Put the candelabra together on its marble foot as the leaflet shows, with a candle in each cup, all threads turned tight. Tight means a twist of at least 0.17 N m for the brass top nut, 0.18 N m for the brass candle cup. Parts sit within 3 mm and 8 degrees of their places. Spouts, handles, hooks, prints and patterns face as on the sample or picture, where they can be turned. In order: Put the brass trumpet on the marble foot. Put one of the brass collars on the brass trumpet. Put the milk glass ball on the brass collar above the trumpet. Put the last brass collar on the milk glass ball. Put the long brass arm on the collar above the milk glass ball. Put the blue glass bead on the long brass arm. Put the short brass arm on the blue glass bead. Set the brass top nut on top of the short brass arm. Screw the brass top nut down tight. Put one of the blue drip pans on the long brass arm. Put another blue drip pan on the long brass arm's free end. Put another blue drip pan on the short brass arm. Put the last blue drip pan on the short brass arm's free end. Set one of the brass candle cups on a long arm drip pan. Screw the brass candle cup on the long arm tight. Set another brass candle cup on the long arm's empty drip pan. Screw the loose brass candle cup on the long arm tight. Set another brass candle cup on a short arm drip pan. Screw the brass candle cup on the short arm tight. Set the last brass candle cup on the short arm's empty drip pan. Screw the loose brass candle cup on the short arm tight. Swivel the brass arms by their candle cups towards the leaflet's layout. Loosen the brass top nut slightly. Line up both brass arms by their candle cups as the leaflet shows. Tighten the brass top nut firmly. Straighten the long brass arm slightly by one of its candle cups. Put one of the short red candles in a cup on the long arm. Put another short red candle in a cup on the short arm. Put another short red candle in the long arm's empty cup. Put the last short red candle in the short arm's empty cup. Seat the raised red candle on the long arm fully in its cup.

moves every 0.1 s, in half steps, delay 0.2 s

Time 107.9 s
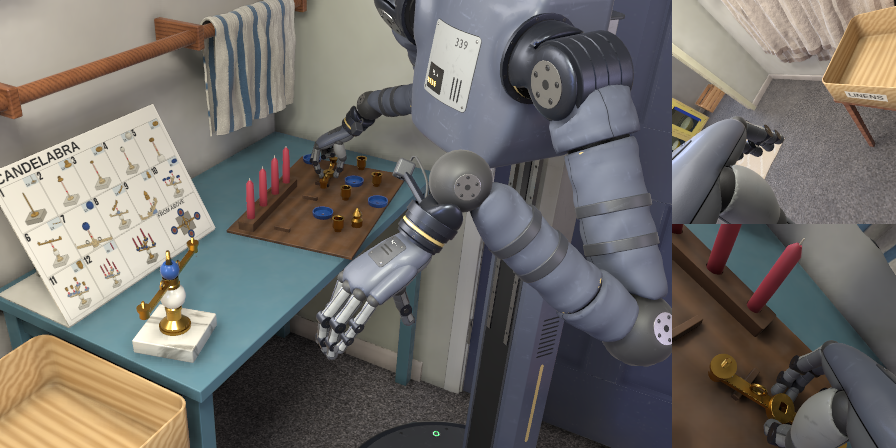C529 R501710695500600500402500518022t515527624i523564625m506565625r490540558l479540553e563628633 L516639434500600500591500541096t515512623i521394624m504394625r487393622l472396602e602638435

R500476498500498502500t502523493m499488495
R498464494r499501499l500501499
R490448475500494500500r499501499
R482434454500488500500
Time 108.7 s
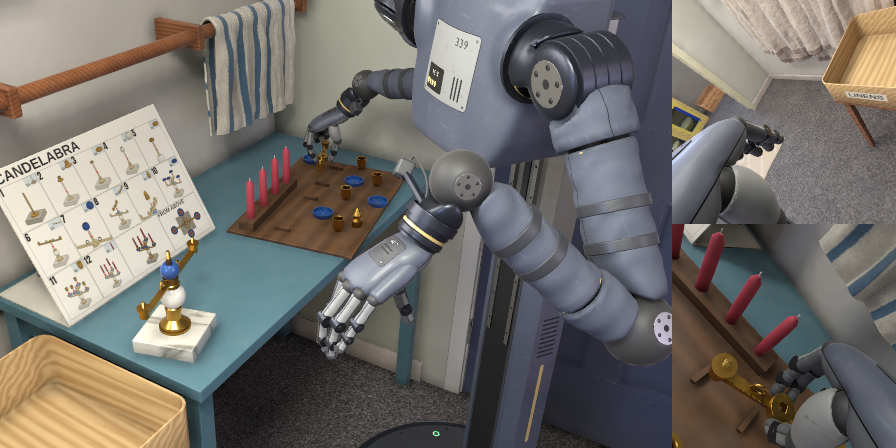C529 R496692683500600500400500506021t515528624i524563625m505565625r490542556l478542551e574622633 L516639434500600500591500541096t515512623i521394624m504394625r487393622l472396602e602638435

R455460386498470500500e504518478
R453464386498470502500
R453468384500470500500
R453470382500470500500
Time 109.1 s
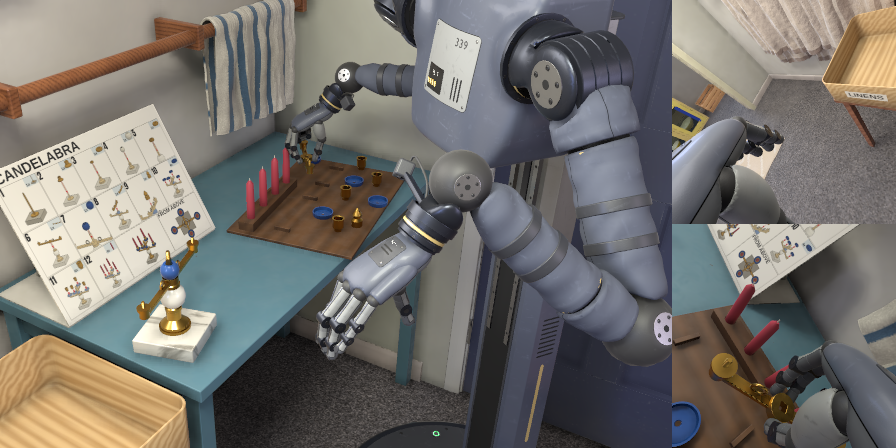C529 R486682658500600501401500484021t515528624i524563625m505565625r490542556l478542551e579622629 L516639433500600500591500541096t515512623i521394624m504394625r487393622l472396602e602638435

R453472382498470500500
R453474382498470500500
R451474384498470502500
R453472384498470502500
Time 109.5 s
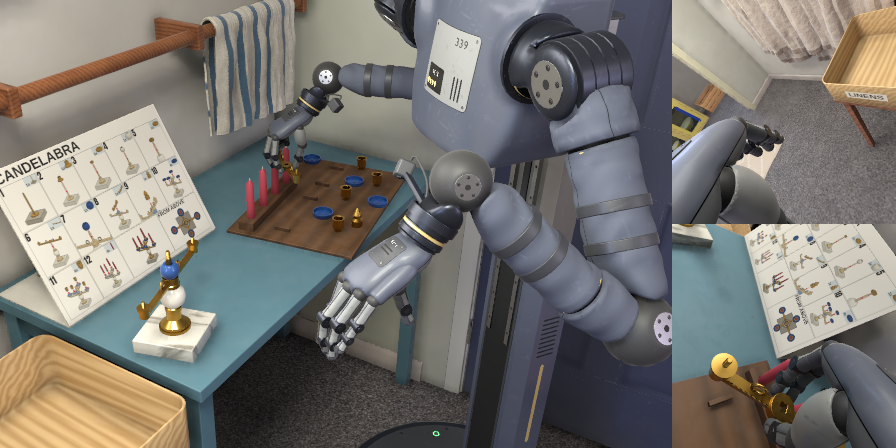C529 R475676632500600501408501462021t515528624i524563625m505565625r490542556l478542551e575623630 L516639433500600500591500541096t515512623i521394624m504394625r487393622l472396602e602638435

R453472382500470500500
R453472382500470500500e418516524
R453472384498470500500
R455472384498470500500
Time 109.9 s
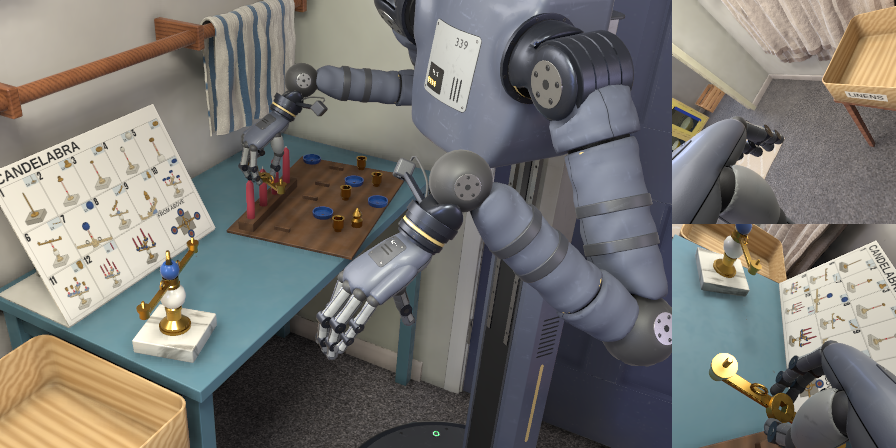C529 R465671605500600501419501442021t515528624i524563625m505565625r490542556l478542551e563627634 L516639433500600500591500541096t515512623i521394624m504394625r487393622l472396602e602638435

R455472384500470500500
R453472382498470500500
R453472382498470500500e382522467
R453474382498470502500e383520451
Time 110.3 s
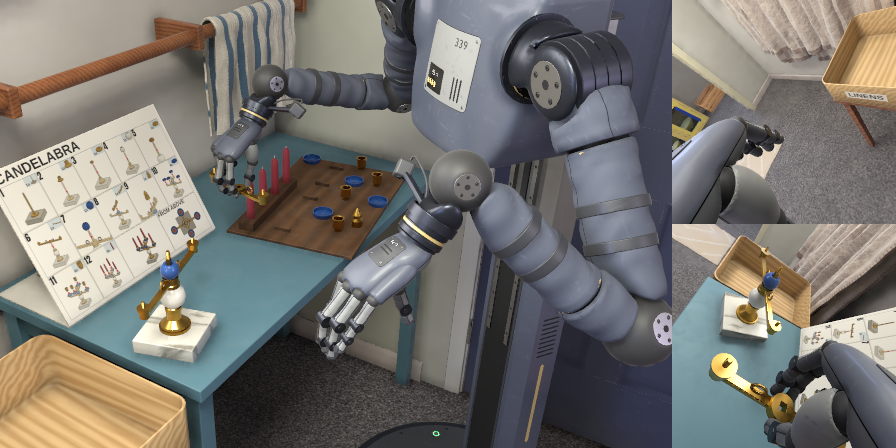C529 R455666580500600501435501424021t515528624i524563625m505565625r490542556l478542551e540631636 L516639434500600500591500541096t515512623i521394624m504394625r487393622l472396602e602638435

R453474382498470502500e386516439
R455474384498470500500e390512425
R453476382498470500500e396508414
R455480382498470502500e407502406
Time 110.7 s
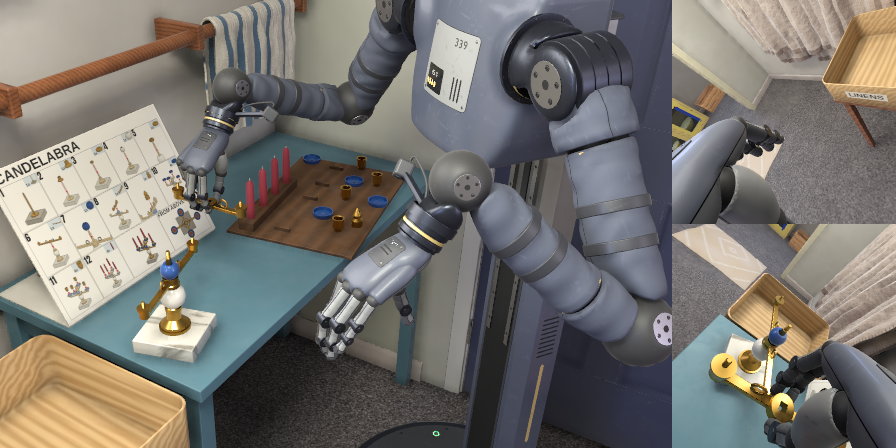C529 R445661557500600501451501413021t515528624i524563625m505565625r490542556l478542551e514635626 L516639433500600500591500541096t515512623i521394624m504394625r487393622l472396602e602638435

R460484395498472502500
R467490413498478500500
R477498440498484500500
R487504467498490502500
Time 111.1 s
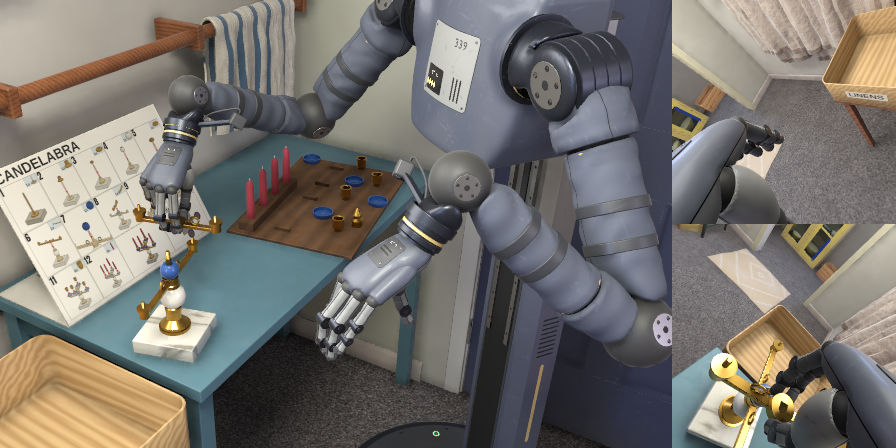C529 R434657530500600501474501403021t515528624i524563625m505565625r490542556l478542551e493635607 L515639433500600500591500541096t515512623i521394624m504394625r487393622l472396602e602638435

R495504488
R500500498
hold
hold
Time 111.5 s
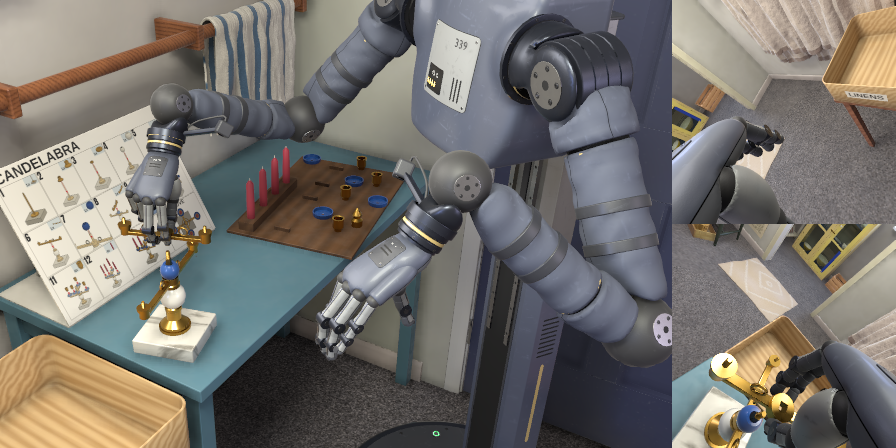C529 R432659523500600500480500402021t515528624i524563625m505565625r490542556l478542551e488634599 L516639433500600500591500541096t515512623i521394624m504394625r487393622l472396602e602638435

R502508500500502502500
R502518500
R502524500500502500500
R502526500500502502500
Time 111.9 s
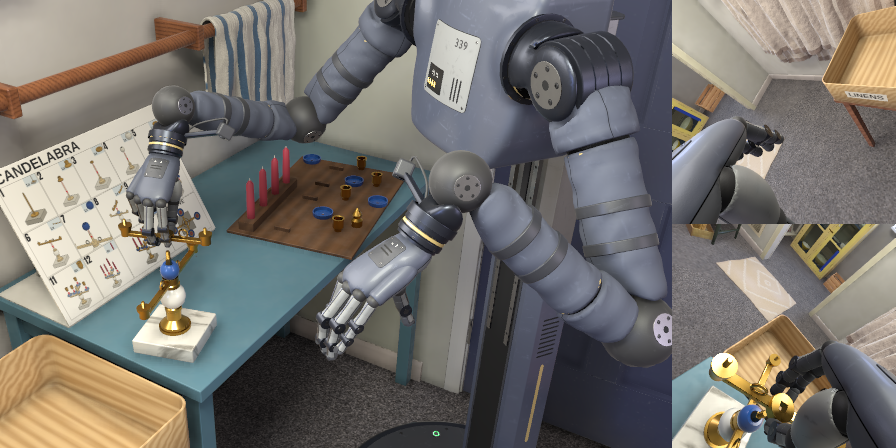C529 R432660523499600500479500402021t515528624i524563625m505565625r490542556l478542551e488635599 L516639433500600500591500541096t515512623i521394624m504394625r487393622l472396602e602638435

R502522500
R502518500
R500514500
R500512500
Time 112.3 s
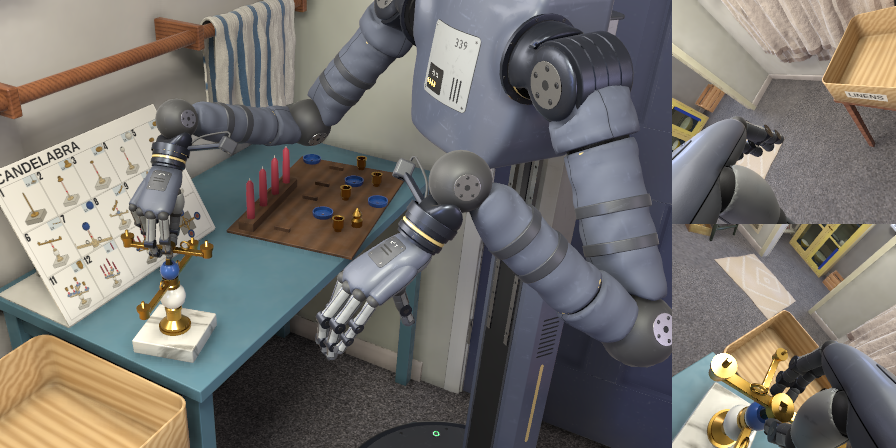C529 R432666523498600500478500402021t515528624i524563625m505565625r490542556l478542551e491636600 L516639433500600500591500541096t515512623i521394624m504394625r487393622l472396602e602638435

R500510500
R502510500
hold
hold
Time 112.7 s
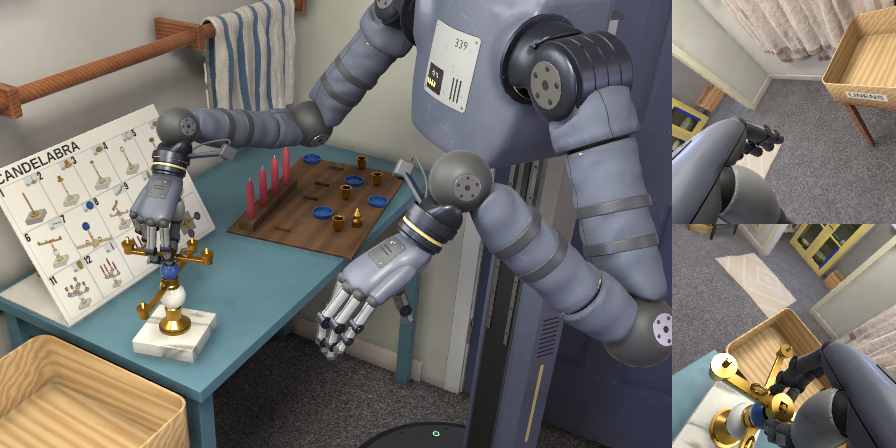C529 R432669523498600500478500402021t515528624i524563625m505565625r490542556l478542551e492637599 L516639433500600500591500541096t515512623i521394624m504394625r487393622l472396602e602638435

R500502502
hold
Rt501522493i498488496m501489496r500501500
R500500500500498498500
R500500500500496498500
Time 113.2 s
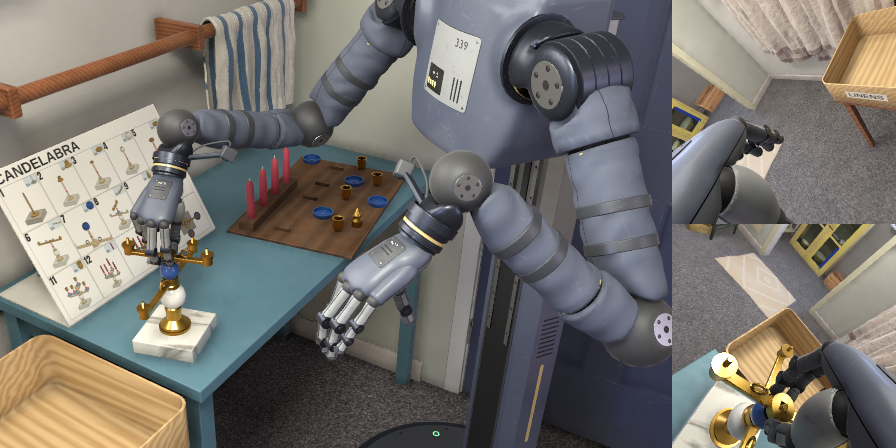C529 R432669523498600500478499402021t515528624i524563625m505565625r490542556l478542551e492637599 L516639433500600500591500541096t515512623i521394624m504394625r487393622l472396602e602638435

R500496498500500500500
R500494498500504502500
R502494498500506502500
R502496498500506500500
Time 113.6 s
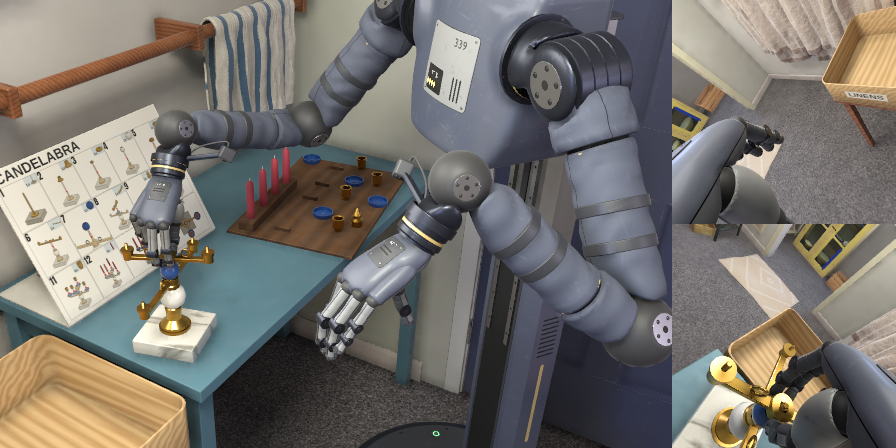C529 R432670523500600500480500402021t514528624i525563625m507565626r490543556l478542551e491637599 L515639433500600500591500541096t515512623i521394624m504394625r487393622l472396602e602638435

R502498500500500500500
R502498500500496500500t504523492i497489496m499488495
R502498500500494500500
R502496502500494500500
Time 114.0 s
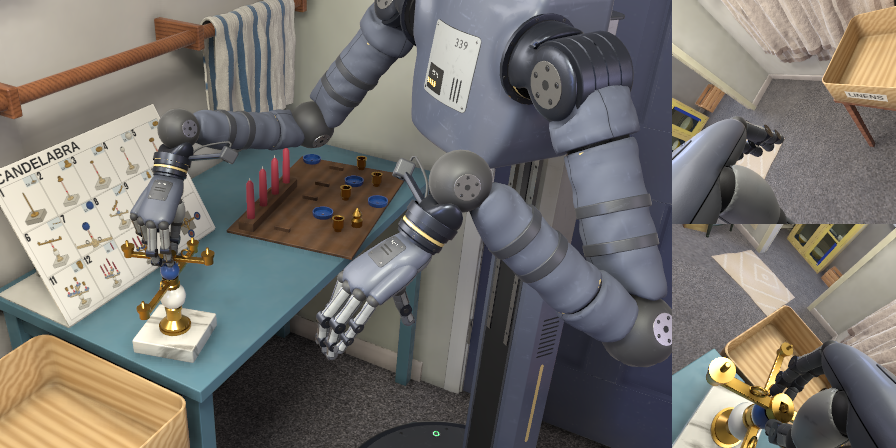C529 R432670523499600500476500403021t514528624i525563625m507565626r490543556l478542551e492637599 L516639433500600500591500541096t515512623i521394624m504394625r487393622l472396602e602638435

R502496502500498500500
R500496502500504500500
R500496500500506500500
R500496500500506500500
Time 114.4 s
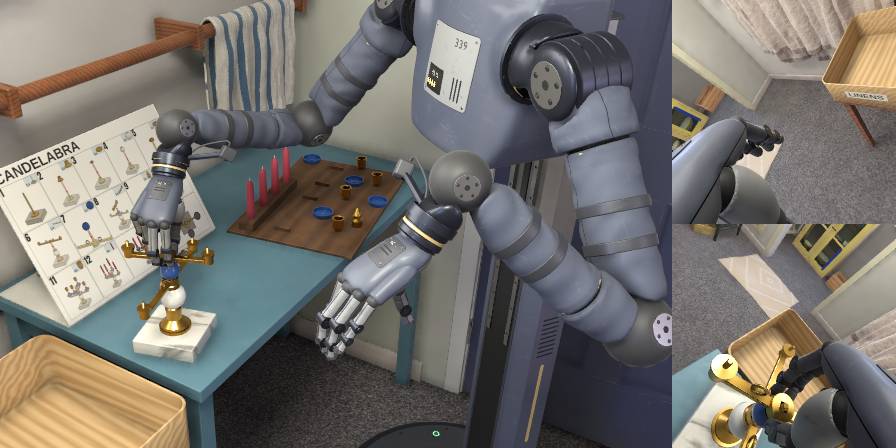C529 R432670523499600500480500402021t515528624i524564625m507565626r490543556l478542551e492637600 L515639433500600500591500541096t515512623i521394624m504394625r487393622l472396602e602638435

R500498500500502500500
R500498500500496500500
R500498500
hold
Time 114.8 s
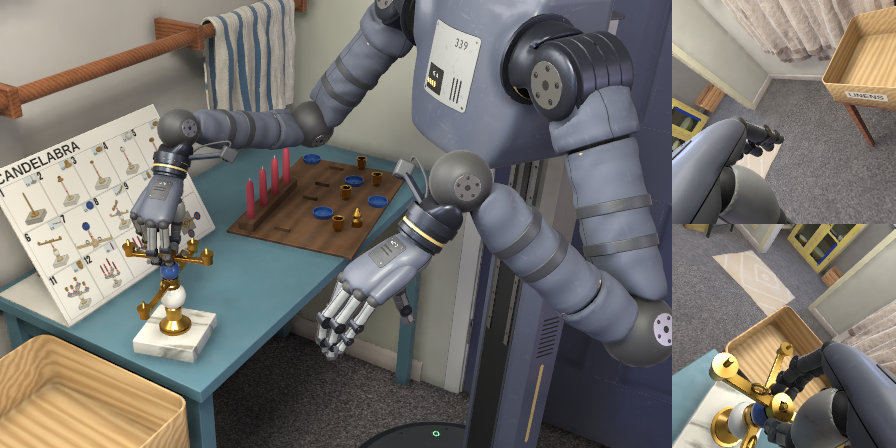C529 R432670523499600500476500403022t515528624i524564625m507565626r490543556l478542551e492637599 L516639433500600500591500541096t515512623i521394624m504394625r487393622l472396602e602638435

hold
R502500500
R502504500
R502508500
